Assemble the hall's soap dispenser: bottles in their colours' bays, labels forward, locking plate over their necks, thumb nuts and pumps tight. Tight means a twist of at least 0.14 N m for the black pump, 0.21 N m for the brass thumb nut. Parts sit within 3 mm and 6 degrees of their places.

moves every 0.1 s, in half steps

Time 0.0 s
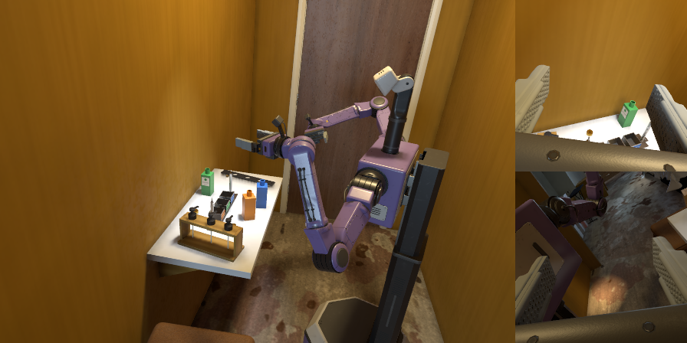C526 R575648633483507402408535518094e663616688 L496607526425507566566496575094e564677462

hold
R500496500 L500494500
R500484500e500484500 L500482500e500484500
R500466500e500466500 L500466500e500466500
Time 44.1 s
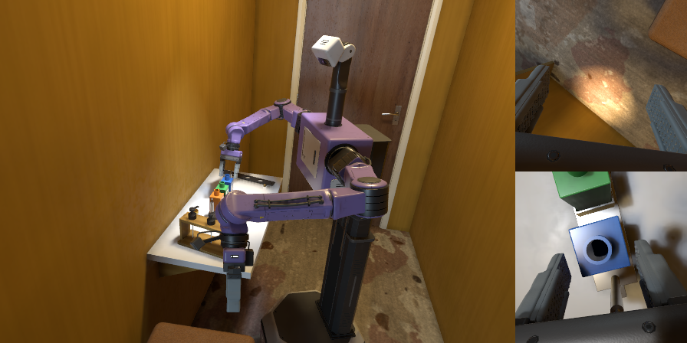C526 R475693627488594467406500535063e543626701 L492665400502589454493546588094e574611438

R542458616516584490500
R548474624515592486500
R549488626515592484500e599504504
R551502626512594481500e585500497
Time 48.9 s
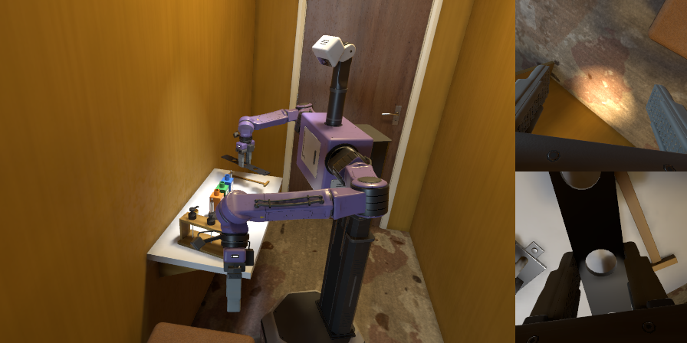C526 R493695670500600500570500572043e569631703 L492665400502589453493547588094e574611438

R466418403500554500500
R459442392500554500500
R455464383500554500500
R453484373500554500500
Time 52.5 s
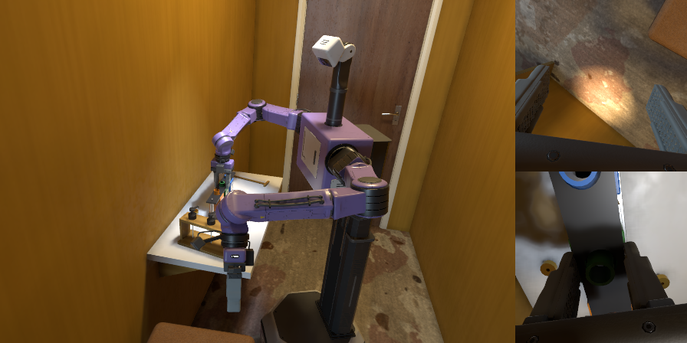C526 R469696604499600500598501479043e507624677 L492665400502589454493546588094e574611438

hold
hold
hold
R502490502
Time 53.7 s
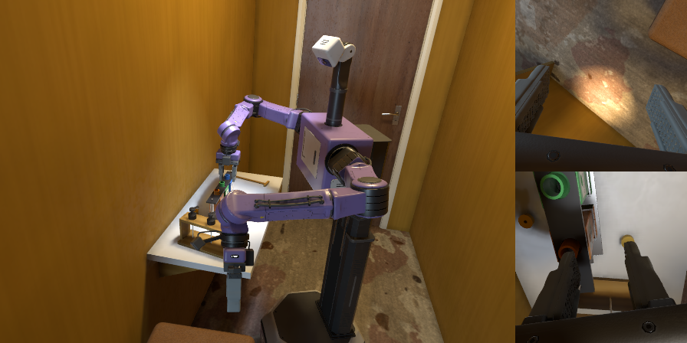C526 R477678584499600500599501487044e500616666 L492665400502589454493546588094e574611438

R533552419500490498500
R525588437500490498500
R522614450498490500500
R517622457498490500500
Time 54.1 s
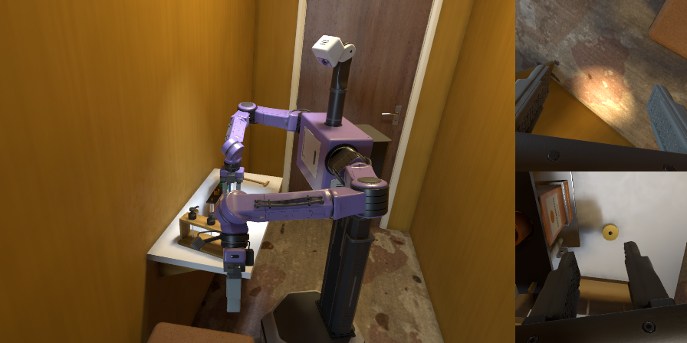C526 R482694572500600501600500493044e494622654 L492665400502589454493546588094e574611438

R514618464498490500500
R510592473498492500500
R508564482
R504532491
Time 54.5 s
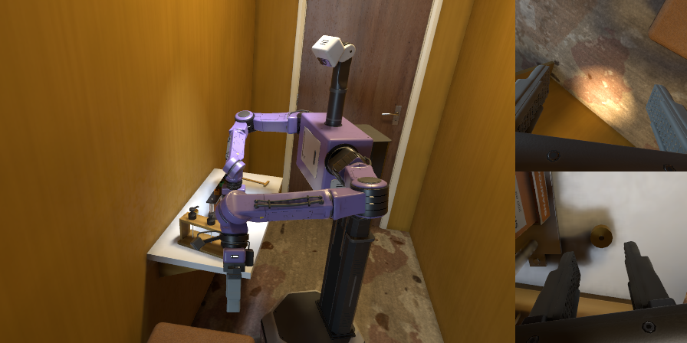C526 R484710567500600500600500497044e492631648 L492665400502589454493546588094e574611438

hold
hold
R500502502500498500500
hold
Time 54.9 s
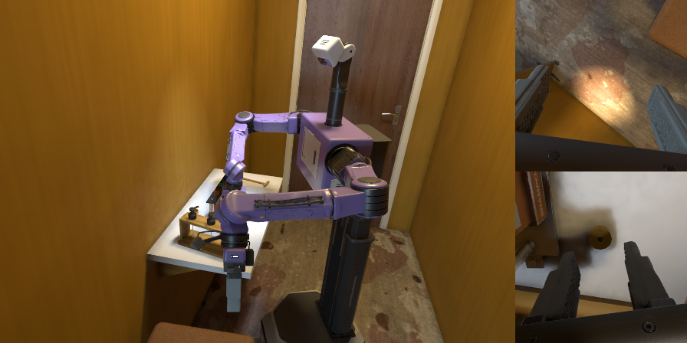C526 R484710567500600500600500498044e492632647 L492665400502589454493546588094e574611438

hold
R498508500
R498518500
R498538500
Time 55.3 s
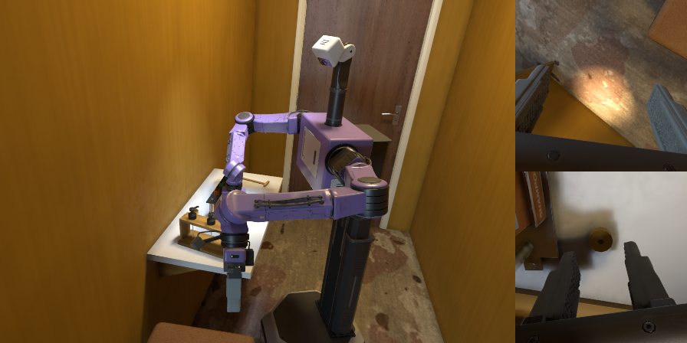C526 R484713567500600500600500498044e492633647 L492665400502589454493546588094e574611438

R498554500
R498562500
R500558500
R500542500
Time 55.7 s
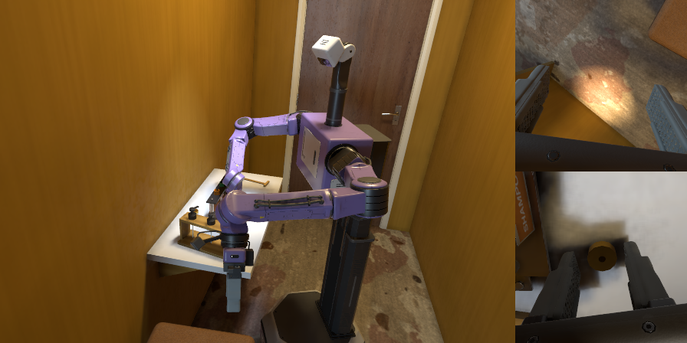C526 R484723567500600500600500498044e493638645 L492665400502589454493546588094e574611438

R500526502
hold
R500504500
R500500500
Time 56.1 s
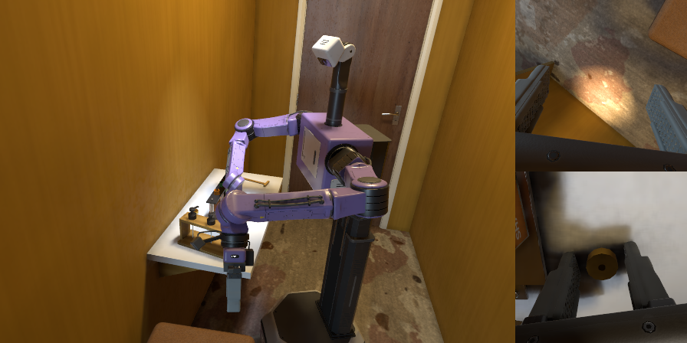C526 R484726567500600500600500498044e493640645 L492665400502589454493546588094e574611438

R500500500500502502460
R500500500500502502460
R500500500500500500473
hold
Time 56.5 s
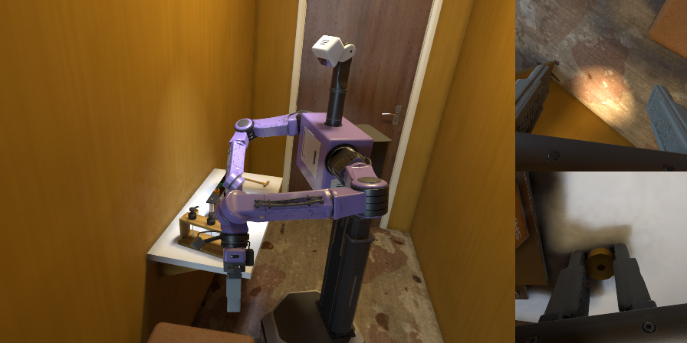C526 R484726567500600500600500498027e493640644 L492665400502589454493546588094e574611438

hold
hold
R500490500
R500478500
R498456500
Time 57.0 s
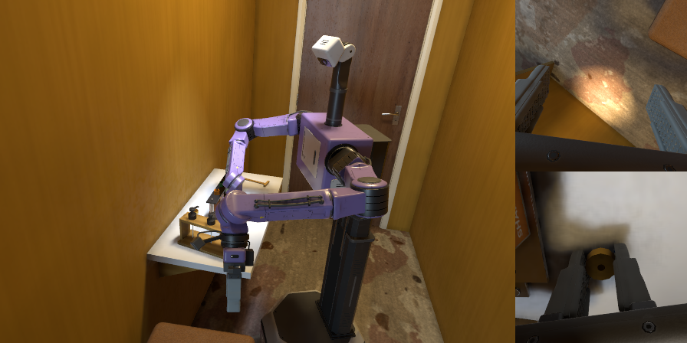C526 R484724567500600500600500498027e493639645 L492665400502589454493546588094e574611438

R494434501500502500500
R488410503
R486392501500504500500
R480380502500504500500
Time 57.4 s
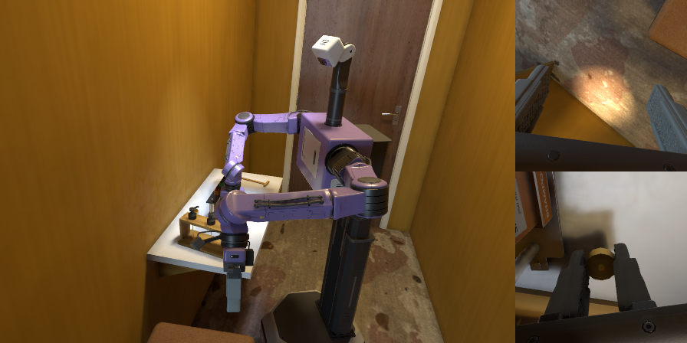C526 R482709567499600500600501497027e492631647 L492665400502589454493546588094e574611438

R474378502500506500500
R460388503500506500500
R444404504500506500500
R430438508502506500500
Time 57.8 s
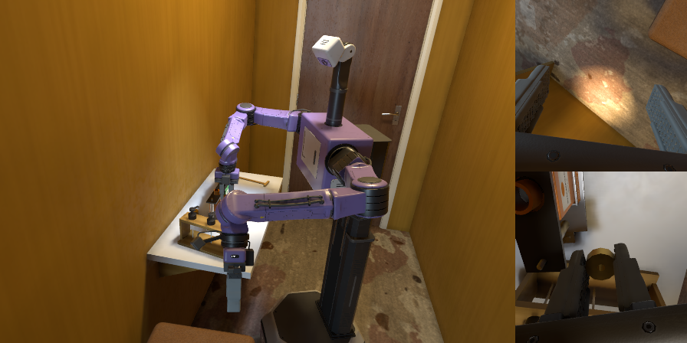C526 R475688567499600499600501493027e493621649 L492665400502589454493546588094e574611438

R424470507
R432502507500504500500
R448520506
R472526502
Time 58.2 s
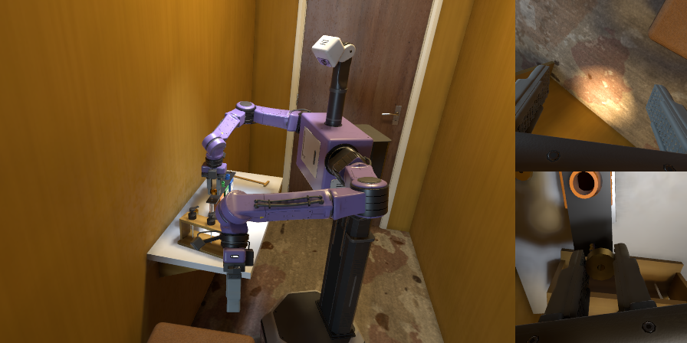C526 R463686568500600500600500490027e492620646 L492665400502589454493546588094e574611438

R490522500
R498512500
hold
hold
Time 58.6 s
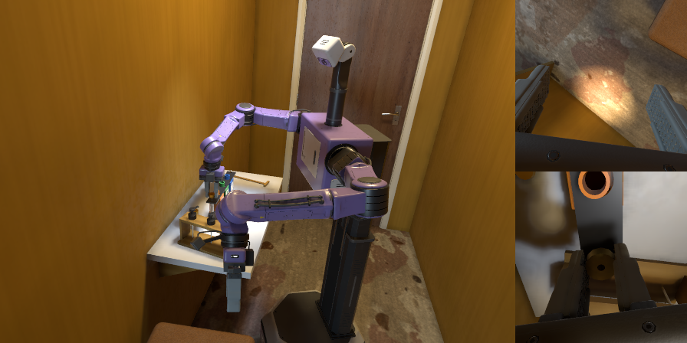C526 R461689568499600500600501490027e492621646 L492665400502589454493546588094e574611438

hold
R500504500500500498500
R500508500502500498500
R500512500
R500514500
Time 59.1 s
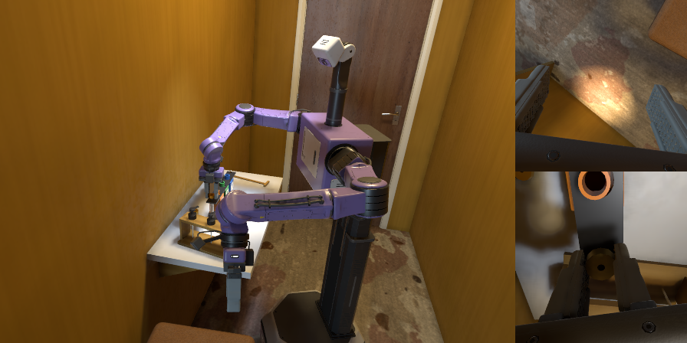C526 R461690568500600500600500490027e492622645 L492665400502589454493546588094e574611438

R500516500
R500514502
R500510502
hold
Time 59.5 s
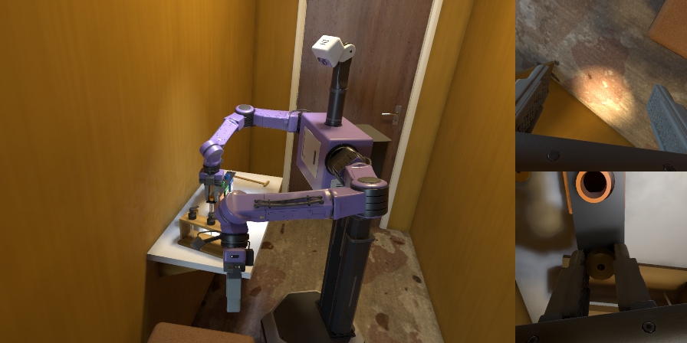C526 R461693568500600500600500490027e492623645 L492665400502589454493546588094e574611438

hold
hold
R500500500
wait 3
R500500500500500500513
hold
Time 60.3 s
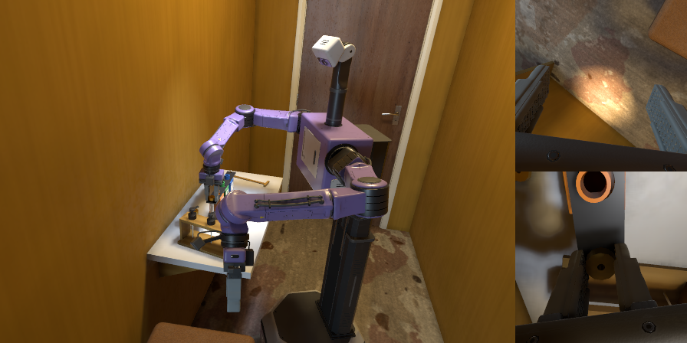C526 R461693568500600500600500490039e492623645 L492665400502589454493546588094e574611438

hold
hold
R500496500
R500488500
R498478502500494500504
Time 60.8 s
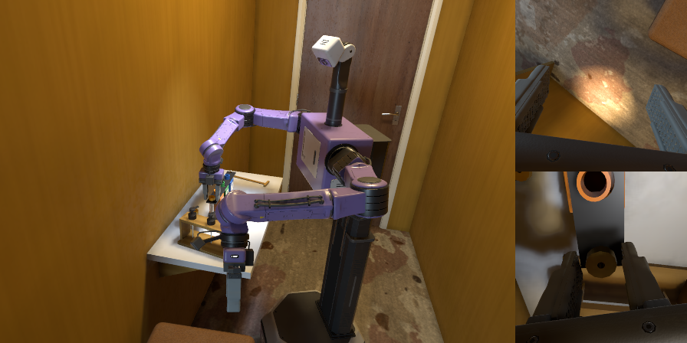C526 R461691568500600500600500490040e492623645 L492665400502589454493546588094e574611438

R495470505500480500500
R492468510500460500500
R487476517500434500500
R482486522500414500500
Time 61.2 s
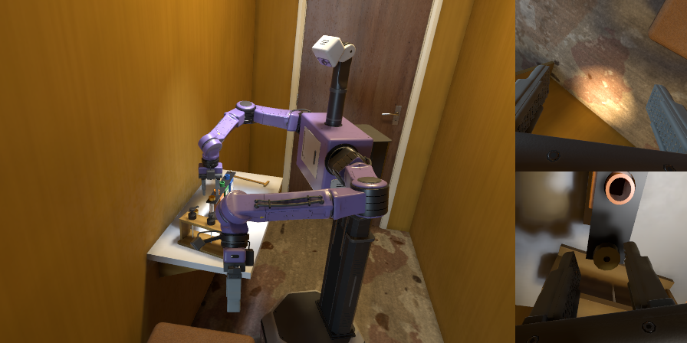C526 R459686570500600501598500520044e492619646 L492665400502589454493546588094e574611438

R481494525500402500500
R479498525500396500500
R479500525500392500500
R477500526500388500500
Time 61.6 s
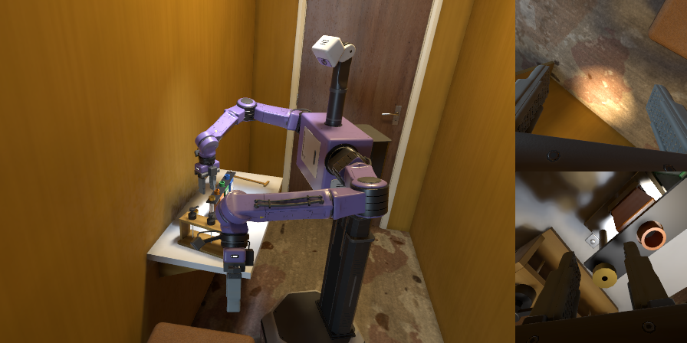C526 R455686575500600501565500576044e493616648 L492665400502589454493546588094e574611438

R477500526500386500500
R478500528500384500500
R478498528500384500500
R478500528500386500500
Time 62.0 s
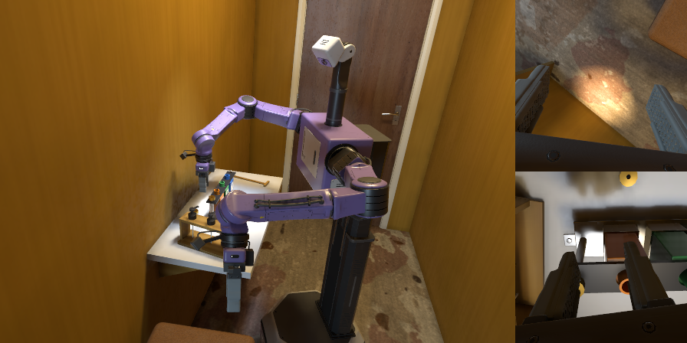C526 R451686580500600501497499600044e493614650 L492665400502589454493546588094e574611438

R477500526500386500500
R477502526500390500500
R477508526500398500500
R478526528500412500500
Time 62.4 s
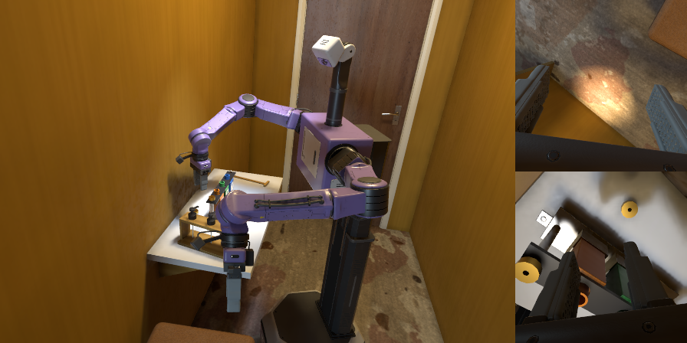C526 R447687585500600500435499576044e494612651 L492665400502589454493546588094e574611438

R474552532500432500500
R471580535500452500500
R469600538500472500500
R473598533500486500500
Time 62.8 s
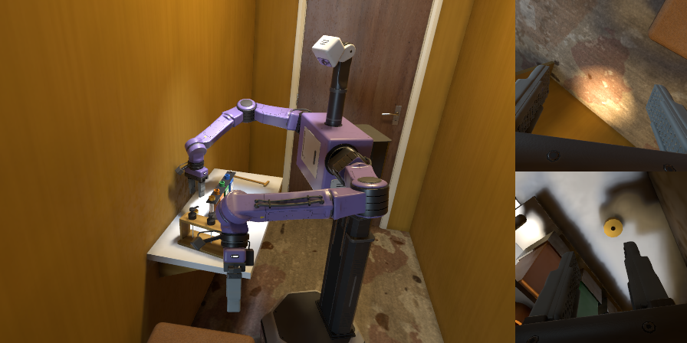C526 R441702591500600501416500554044e493618651 L492665400502589454493546588094e574611438

R481578525500494500500
R487550515500496500500
hold
R498508502
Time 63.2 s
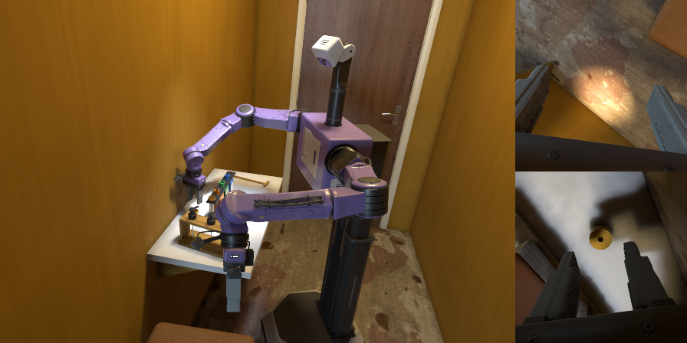C526 R439710593500600501414500552044e493624650 L492665400502589454493546588094e574611438

hold
hold
hold
R500506500
R502518500
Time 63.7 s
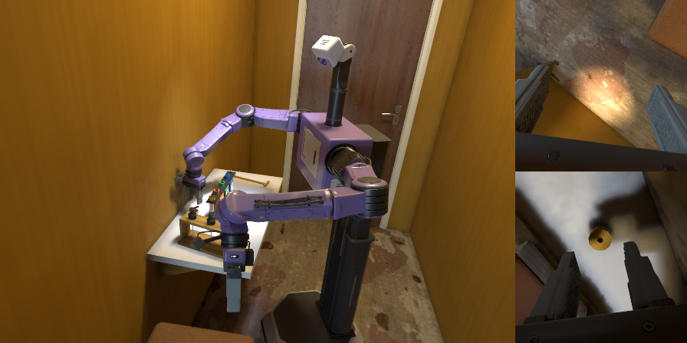C526 R439711594500600501414500552044e493624650 L492665400502589454493546588094e574611438

R502538500498500502500
R502552500
R500560500
R500556500
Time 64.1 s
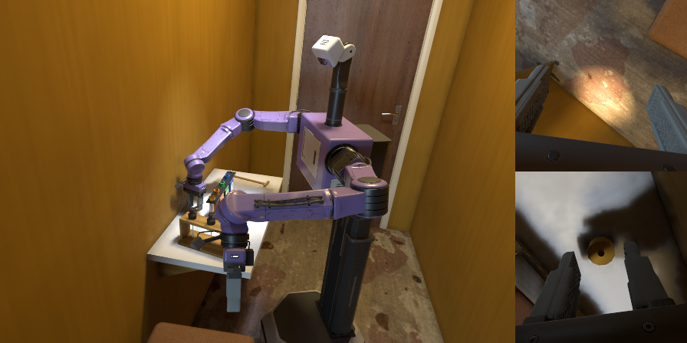C526 R439721593499600500415499552044e492629649 L492665400502589454493546588094e574611438

R500542500
R502526500
R500512500
hold
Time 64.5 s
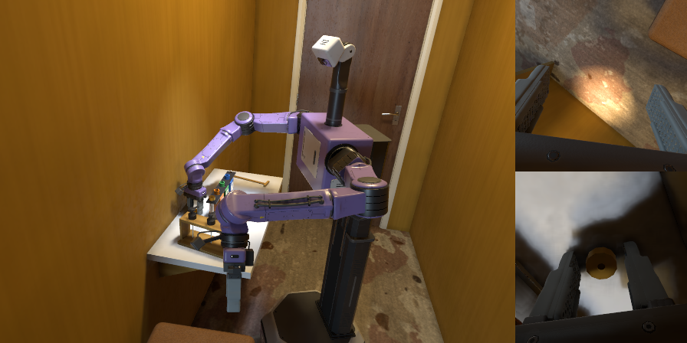C526 R439725593499600500414499552044e492632647 L492665400502589454493546588094e574611438

hold
hold
R500498500500500500460
R500498500500500500460
R500500500500500500468
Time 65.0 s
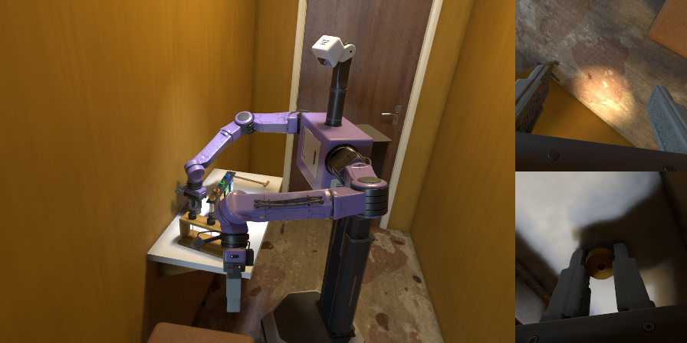C526 R439725593499600500414499552026e492632647 L492665400502589454493546588094e574611438

hold
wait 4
R500488502
R502476502500498500500
R505452505500490500500
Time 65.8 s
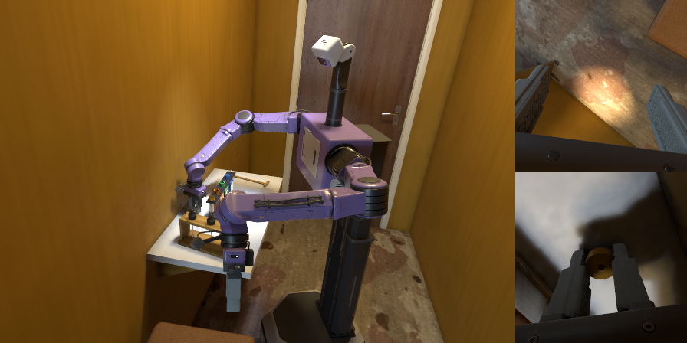C526 R439723594499600500414499551025e492631648 L492665400502589454493546588094e574611438

R511432512500480500500
R519408522500458500500
R528392535500440498500
R536386541502428498500
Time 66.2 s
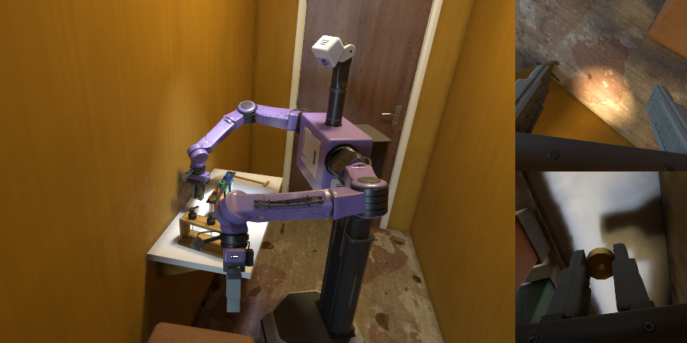C526 R443706598499600499403499525025e495622656 L492665400502589454493546588094e574611438

R539386547502422498500
R545394553502418498500
R551404562502414498500e554454574
R564430576502410498500
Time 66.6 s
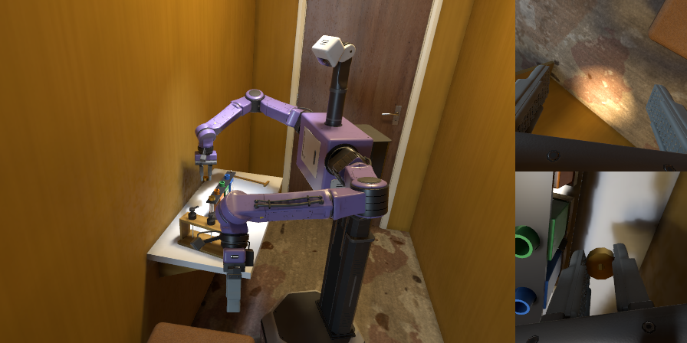C526 R451687608499600500404499473025e502610669 L492665400502589454493546588094e574611438

R575456588502410498500
R581480597502412498500
R584492598502416498500
R584502598502420498500
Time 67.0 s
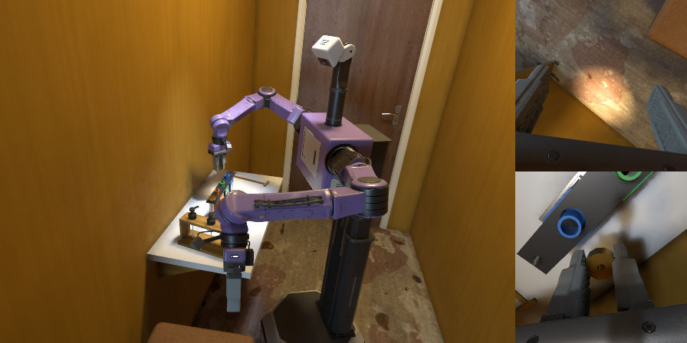C526 R466683626499600500432499427025e518609686 L492665400502589454493546588094e574611438

R580508593502424498500
R564518574502438498500
R546524551502456498500
R525526527502476498500
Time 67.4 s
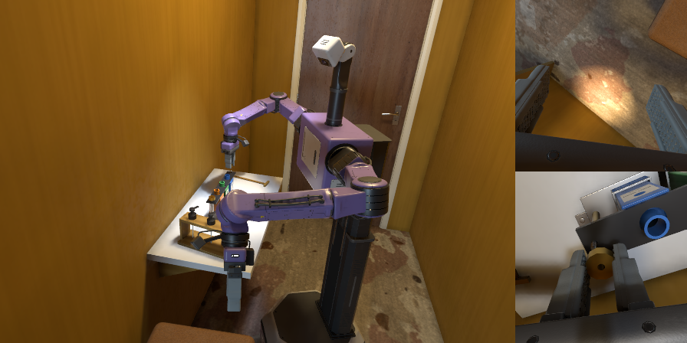C526 R476686638500600500462500408025e534617697 L492665401502589454493546588094e574611438

R511524512502488500500
hold
hold
hold
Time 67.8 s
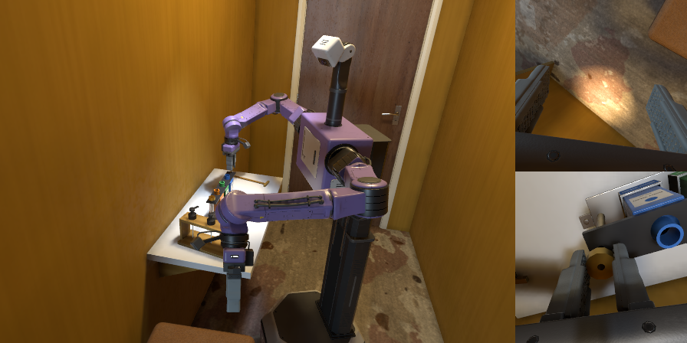C526 R477688639500600501465501406025e535619698 L492665400502589454493546588094e574611438

R500506502498500500500
R500510502
R500516500
R500516500
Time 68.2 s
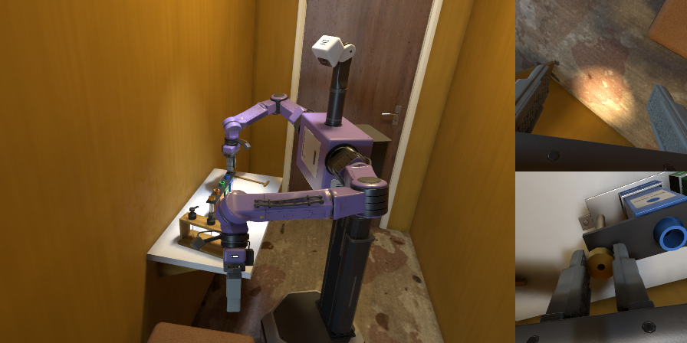C526 R477690639500600500465500406025e535619698 L492665400502589454493546588094e574611438

R500516500
R500514500
hold
R500504500
hold
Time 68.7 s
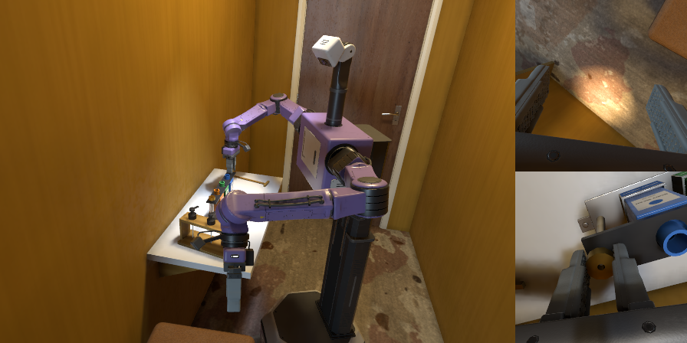C526 R477692639500600500465500406025e535619698 L492665400502589454493546588094e574611438

hold
L498502517502496500460
L494502536502490502460
L490504566504482501462
L486506591507474503500
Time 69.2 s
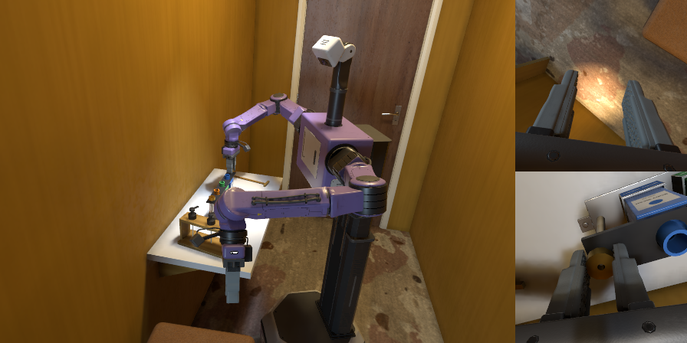C526 R477692639500600500465500406025e535619698 L491665406504589455487545588044e572610439

L483508615511468502500
L480510632511464502500
L481510642513462501500
L479512644513460503500
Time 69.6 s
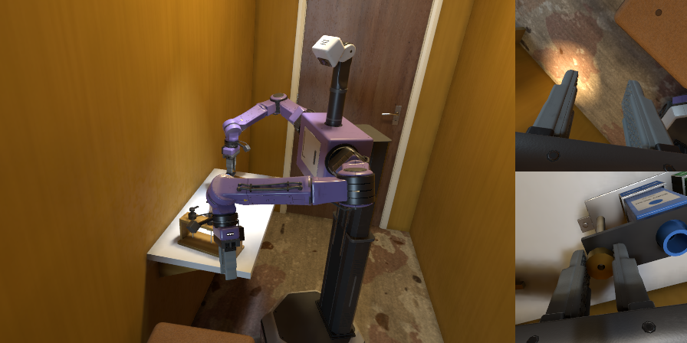C526 R477692639500600500465500406025e535619698 L487667429511592462468540586044e564605442

L480512640511460504500
L479512636511462504500
L478510638512462506500
L476510641512460508500
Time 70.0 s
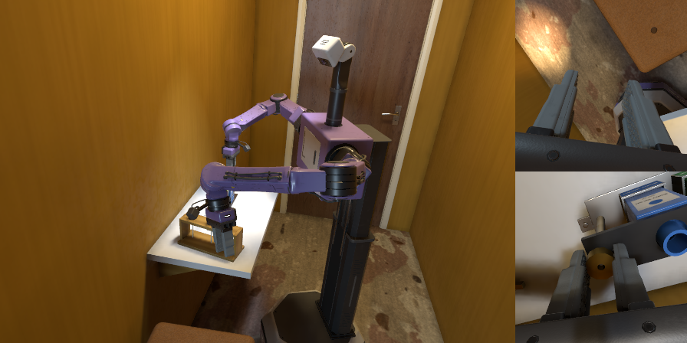C526 R477692639500600500465499406025e535619698 L483669454517594472446533578044e553603446

L477510643510460508500
L477512643510460508500
L476510641510460508500
L475510637510462508500e444522535
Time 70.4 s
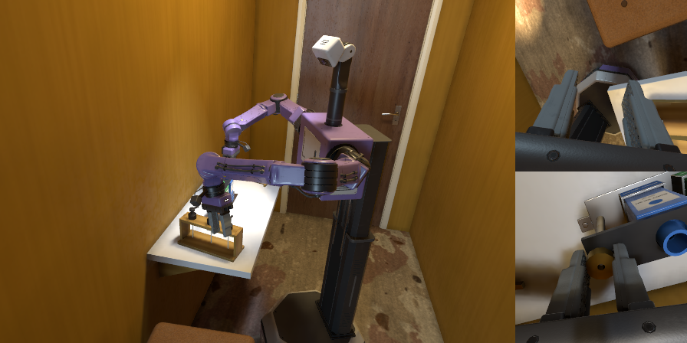C526 R477692639500600499465499406025e535619698 L479671480518597481427526563044e542604452

L475510637510462510500
L474510639508460510500
L473510643508460510500
L473510643507460511500
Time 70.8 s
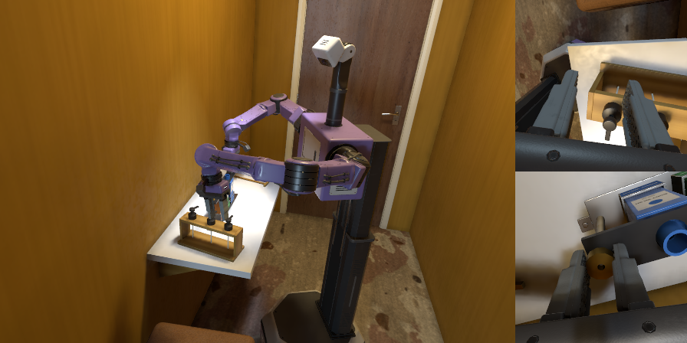C526 R477692639500600499465499406025e535619698 L474673505516598490412519544044e531608461

L474510639507460511500
L475510635507462511500
L473510635505462513500
L472510640505460513500
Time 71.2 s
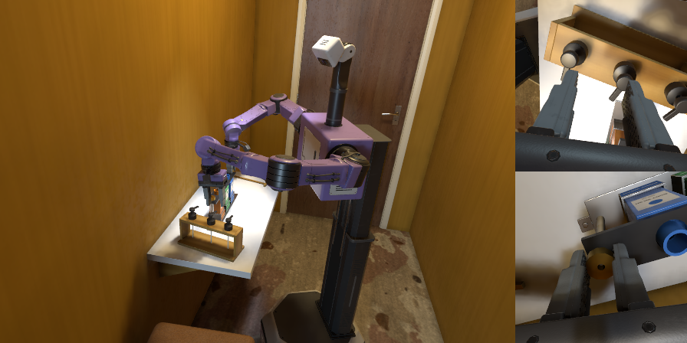C526 R477692639500600499465499406025e535619698 L469674530511599496403512521044e521612473

L470510642503460514500
L472510640503460514500
L474508629503462512500
L476508614503468512500
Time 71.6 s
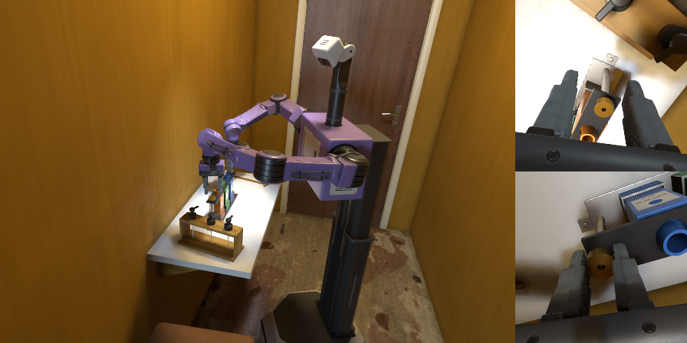C526 R477692639500600499465499406025e535619698 L464676556504600499400504496044e513616490

L480506586502476510500
L487504560502482508500
L491502531
hold
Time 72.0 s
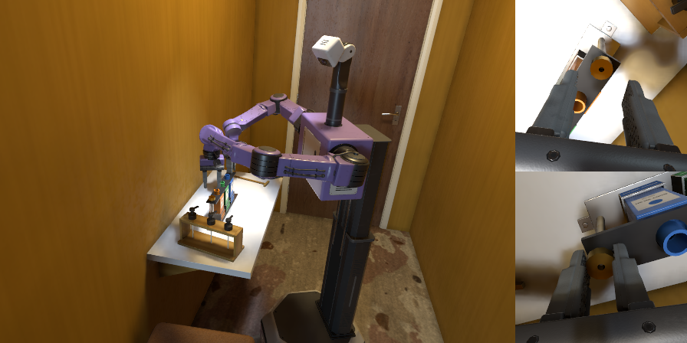C526 R477692639500600499465499406025e535619698 L462677568500600500401500484044e511618501

hold
hold
hold
hold
L498510500
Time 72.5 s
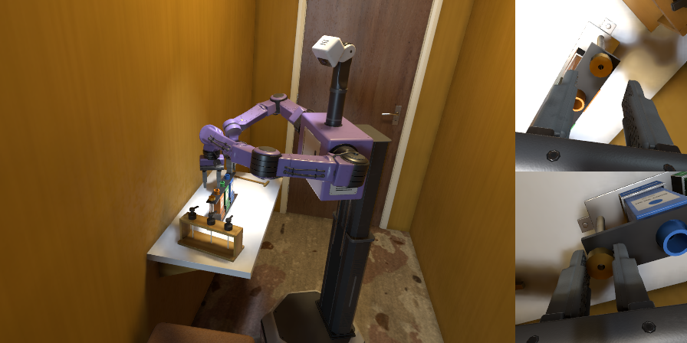C526 R477692639500600499465499406025e535619698 L461677569500600500401500484044e511618501

L500522500
L500540500
L500554500
L498560498
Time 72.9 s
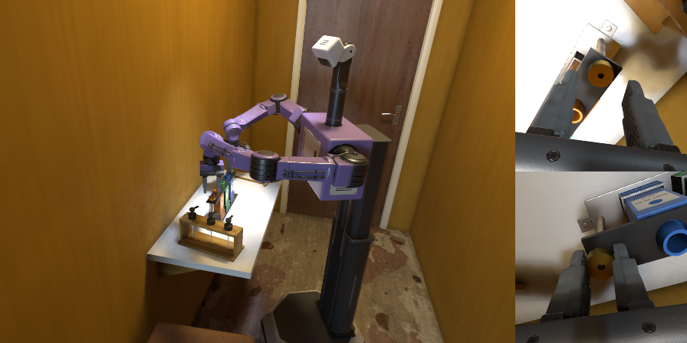C526 R477692639500600499465499406025e535619698 L461685569500600500401500484044e511621501

L500556498
L500542500
L500528500
hold
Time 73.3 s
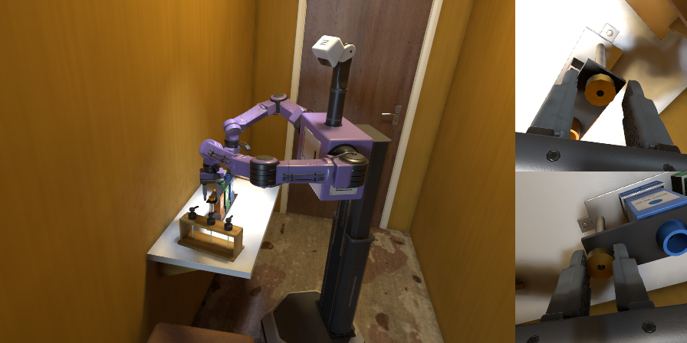C526 R477692639500600499465499406025e535619698 L461692568500600500401500484044e511626502

hold
L500500500
L500500500500500500460
L500500500500500500460
L500500500500500500460
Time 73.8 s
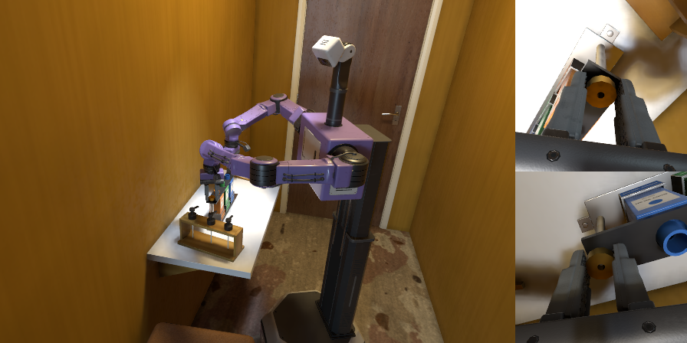C526 R477692639500600499465499406025e535619698 L461693568500600500401500484027e511626502

L498500500500500500490
L498500500500500500490
L498500500500500500490
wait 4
R500502500502550498500 L498500500500548500500
R500502500502598498500 L498500500502596500500
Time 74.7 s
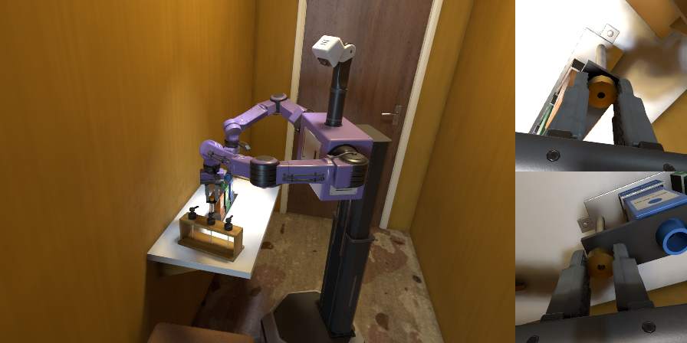C526 R477692639500600499458499409025e535619698 L461693568500600500400500491027e511626502

R500502500502632498500 L498500500500628500500
R500502500500636498500 L498500500500634500500
R500502500500638498500 L498500500500634500500
R500502500500638498500 L498500500500636500500
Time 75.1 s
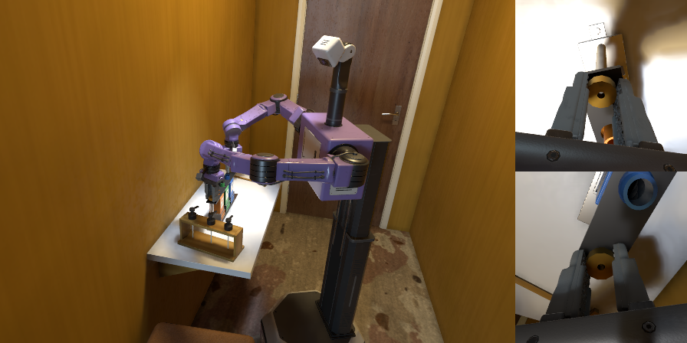C526 R477693639500600499404500472025e535620698 L461693568500600500425500567027e511623502

R500502500500640498500 L498500500500636500500
R500502500500640498500 L498500500500636500500
R500502500500638498500 L498500500500634500500
R500502500500638498500 L498500500500634500500
